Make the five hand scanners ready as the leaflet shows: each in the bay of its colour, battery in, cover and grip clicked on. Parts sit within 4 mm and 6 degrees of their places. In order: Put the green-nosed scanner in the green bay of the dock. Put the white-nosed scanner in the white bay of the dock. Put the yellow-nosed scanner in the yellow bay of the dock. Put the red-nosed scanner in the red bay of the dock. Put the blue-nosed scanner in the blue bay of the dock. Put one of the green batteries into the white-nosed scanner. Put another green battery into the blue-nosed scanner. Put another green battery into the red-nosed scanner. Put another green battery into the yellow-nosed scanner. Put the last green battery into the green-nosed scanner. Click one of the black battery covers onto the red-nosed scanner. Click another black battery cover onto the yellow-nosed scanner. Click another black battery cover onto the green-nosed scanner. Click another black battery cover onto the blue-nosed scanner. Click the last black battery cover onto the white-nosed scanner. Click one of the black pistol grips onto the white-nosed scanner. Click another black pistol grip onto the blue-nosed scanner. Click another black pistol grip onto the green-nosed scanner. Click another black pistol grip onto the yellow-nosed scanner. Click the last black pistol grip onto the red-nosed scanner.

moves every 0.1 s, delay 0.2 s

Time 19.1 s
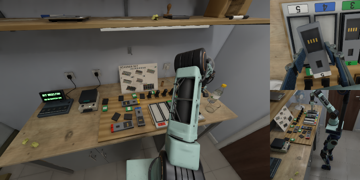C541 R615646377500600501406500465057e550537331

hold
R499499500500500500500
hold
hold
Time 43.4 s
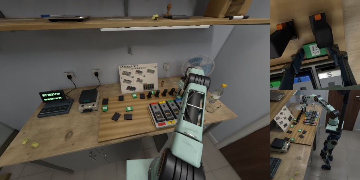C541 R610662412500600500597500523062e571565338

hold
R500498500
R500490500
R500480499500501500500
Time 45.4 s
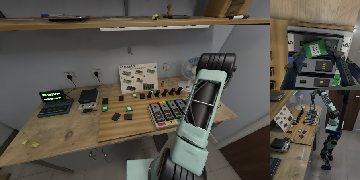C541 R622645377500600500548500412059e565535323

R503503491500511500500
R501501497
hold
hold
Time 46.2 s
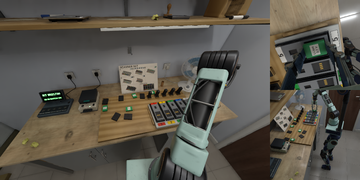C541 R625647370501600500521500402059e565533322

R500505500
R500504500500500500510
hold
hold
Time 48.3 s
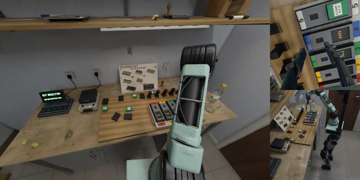C541 R597637390502600500521499402056e548530326

R458495530
R459499529
R458500530
R457501531
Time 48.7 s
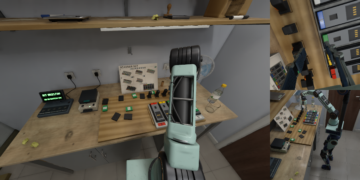C541 R578634403501600499520499402056e540533330

R458501530
R458503530
R460510529
R464519527
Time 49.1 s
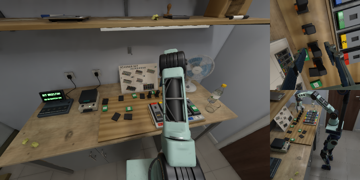C541 R560634416501600499520499402056e533540336

R475533519
R486543511
R493541506
R495532503
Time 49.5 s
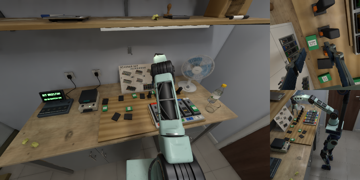C541 R544642427501600499520499402056e528553343

R497518502
hold
R501500500
hold
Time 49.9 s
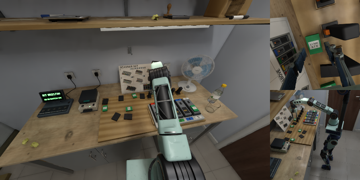C541 R542656429501600499520499402056e527561346

hold
hold
R500507499500501501500
R500513499
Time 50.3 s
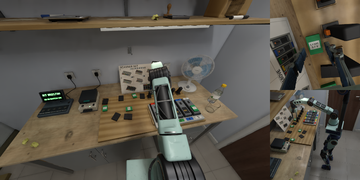C541 R542656429501600500520500402056e527561346

R501512500500501500500
R500507501501500500474
hold
R500501500500500500500
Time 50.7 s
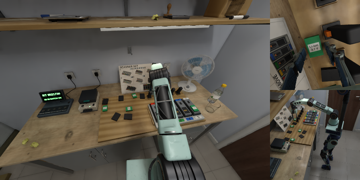C541 R542661429500600500518500402056e528563346

hold
R500500500
hold
R500499500
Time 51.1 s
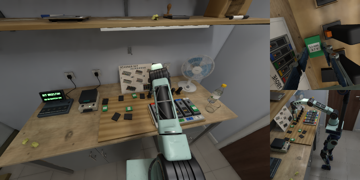C541 R542661429500600500519500402041e528563347

R500491500
R500479500
R501466499
R502458498500498500500
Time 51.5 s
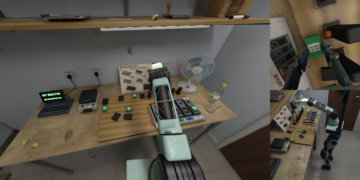C541 R542659429500600500519500402041e528562346

R504452496500497500500
R508452492499495500500
R519467480499486500500
R530485469500478500500
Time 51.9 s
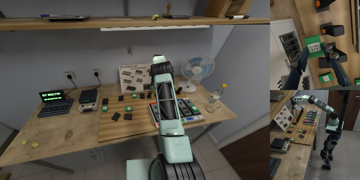C541 R543640428500600501522501402041e528553343

R537496462500474500500
R538499461499473500500
R538500462499473500500
R536501463499473500500
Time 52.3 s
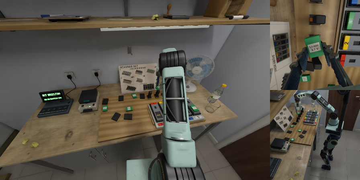C541 R557633414500600501553500415041e533538334

R537504462500473499500
R537508462500473499500
R537511462499473500500
R536512464499474500500
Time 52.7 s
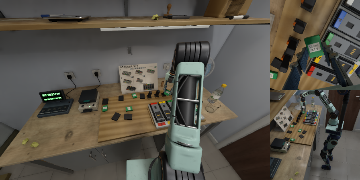C541 R573635397501600501582500443041e542528324

R536512464500474500500
R536512462500473500500
R537512462500473499500
R536512464500474499500
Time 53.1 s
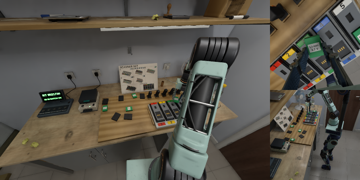C541 R589640381500600501598500479041e552523317

R530511470499478500500
R522509477499484500500
R512505488500491500500
R503501496
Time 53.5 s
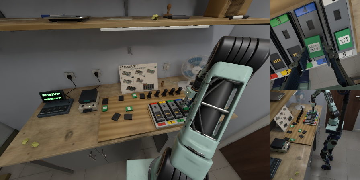C541 R603645367500600500599500515041e561522310

hold
R500500501499500499500
hold
R500500500500500500500
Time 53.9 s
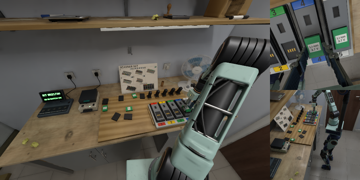C541 R605646365500600500598500520041e564522309

hold
R500500500
R499506500
R499511499499500500500
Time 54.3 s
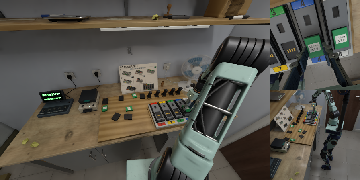C541 R605646365501600500598499520041e563522309

R500511499
R501507500
R500505500
R499504500500500500510
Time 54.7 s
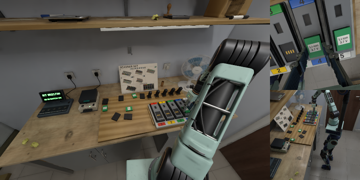C541 R605650364500600499598500520041e564523311

R500502500
hold
R500502500
hold
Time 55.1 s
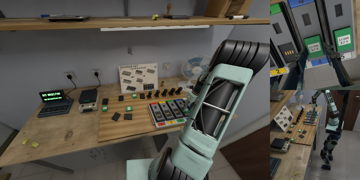C541 R605651365501600499598500520050e565524311

hold
R500492500
R496483500500499500505
R480484502500490500500
R462491503500480500500
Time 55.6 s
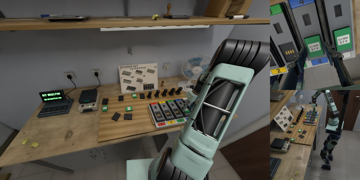C541 R605649364501600499598500520051e564523311

R450497504499474500500
R445500504499472500500
R444501504500472500500
R445501504500472501500
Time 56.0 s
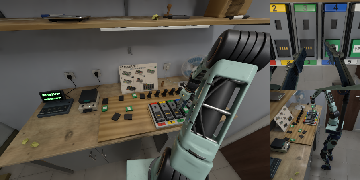C541 R588645366501600499587500549056e558518307

R445501504500472501500
R445501505500471501500
R444502504500471501500
R446502504500472500500
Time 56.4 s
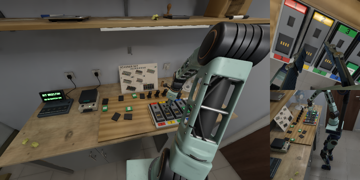C541 R563646368501600500558500581056e550515306

R446501504500472500500
R444501504500472501500
R444502504500471501500
R446503504500472501500
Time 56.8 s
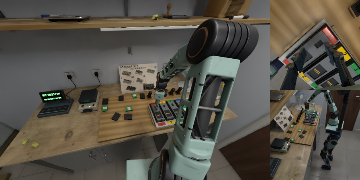C541 R539646369501600500518500598056e543514307

R446504504500472501500
R446505504500472501500
R445505504500472500500
R445506504500472500500
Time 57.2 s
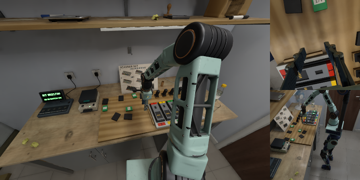C541 R515648371501600500475500597056e537516311

R446506503500472501500
R445505503500471501500
R445505504500472501500
R445505504500472501500
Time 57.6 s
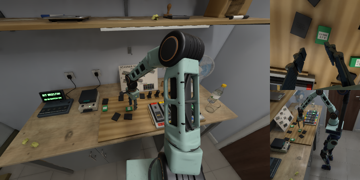C541 R491650372501600500436501577056e530521318

R446505504500472501500
R445505504500471501500
R445505504501472501500
R445505504501472501500
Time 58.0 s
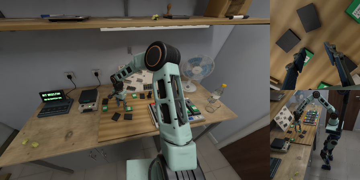C541 R466652374501600499410501543056e521529327

R445505504500472500500
R447506504500473500500
R455506503501477501500
R467506502501482501500
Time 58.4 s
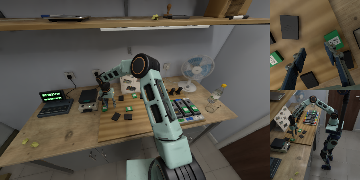C541 R442655376501600499400501501056e508541333

R482503502500490501500
R494501501500497501500
hold
hold
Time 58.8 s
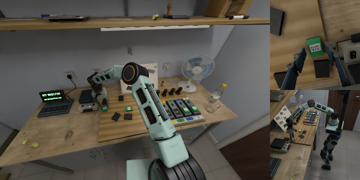C541 R430657377501600499402501479056e499551335

R500507501
R500512501
R500512501
R500507500500500501474
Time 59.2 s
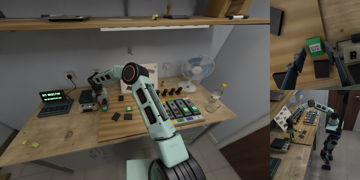C541 R430658377500600500402500479056e498552336

hold
hold
R500500500
hold
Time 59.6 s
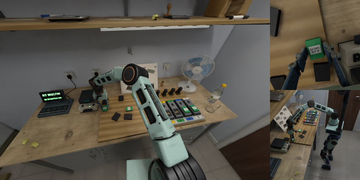C541 R430661377499600500402499479042e498553336

hold
R500499500
R500491500
R503482500500502499500
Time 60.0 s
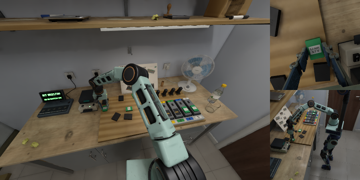C541 R430661377499600500402499479041e498553336

R519481498500511499500
R536486496500521500500
R547490496500527500500
R551493495499529500500
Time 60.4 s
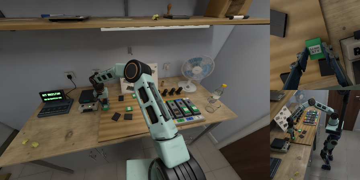C541 R436655376500600500400500490041e501548335

R551495495499530499500
R553494495499531499500
R553494495499531499500
R553494495500530500500
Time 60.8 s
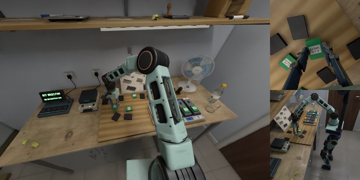C541 R457652374499600500406499534041e514535330

R552494495500530500500
R553494495499531499500
R552495495499530499500
R552495495499529499500
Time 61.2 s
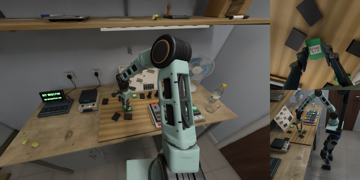C541 R481649372499600501432499573041e525524321

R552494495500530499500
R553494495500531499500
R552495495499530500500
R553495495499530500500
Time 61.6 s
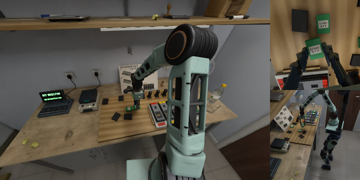C541 R504647370499600501472499596041e532517313

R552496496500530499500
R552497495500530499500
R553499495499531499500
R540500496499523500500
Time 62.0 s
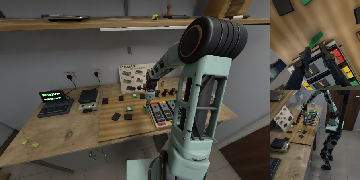C541 R527645368499600500518500598029e538513307

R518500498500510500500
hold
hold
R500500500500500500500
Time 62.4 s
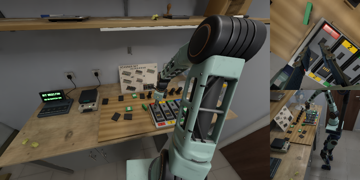C541 R541645366499600500544500590030e542512304

R500500501500499501539
R497500503501494503500
R494501505502489505500
R492501507503486506500
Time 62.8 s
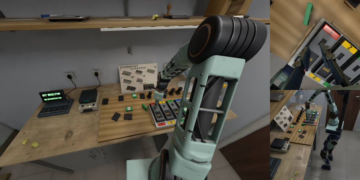C541 R540645367498600500542501591032e543512304

R490501508503485507500
R490500509502484508500
R491501508502483509500
R490501508501484509500
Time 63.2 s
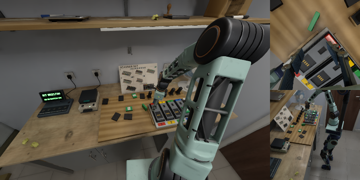C541 R537645370488599502522500597069e547514305

R490501508501484508500
R490501508500484508500
R490501508500483509500
R491501508499484509500
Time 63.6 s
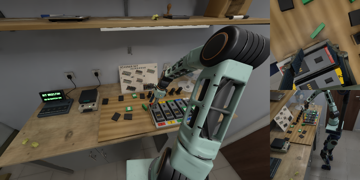C541 R532645373476597499497500600069e555518308

R491502508498484508500
R491502507498484507500
R490502507498484508500
R491502507497484508500
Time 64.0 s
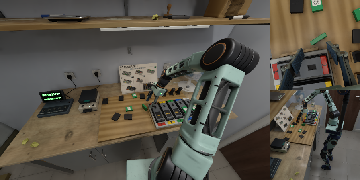C541 R528646377465593489472501596069e563526315

R492503507497485507500
R492503506498488506500
R494501504498491504500
hold
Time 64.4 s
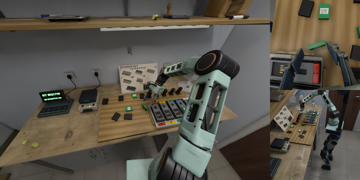C541 R525647379459588476450501587069e567536323

hold
hold
R499512499
R498523499500499500500
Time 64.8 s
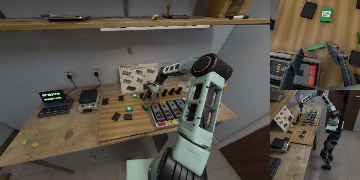C541 R524647380459587472445501584069e567540326

R498522499500499500500
R498516500
R499509499
R500506499
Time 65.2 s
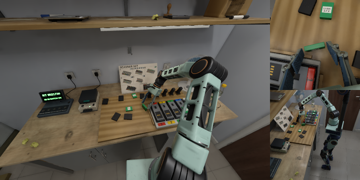C541 R523655380459587472445501583069e567544329

hold
hold
R500500500500500500480
hold
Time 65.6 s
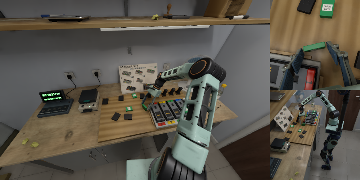C541 R523657380459587472445501583069e567545330

hold
hold
hold
hold
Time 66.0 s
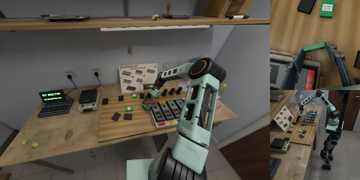C541 R522657380459587472445501583059e567545330

R500498500
R500488500
R500478500501500499500
R498479500504500494500
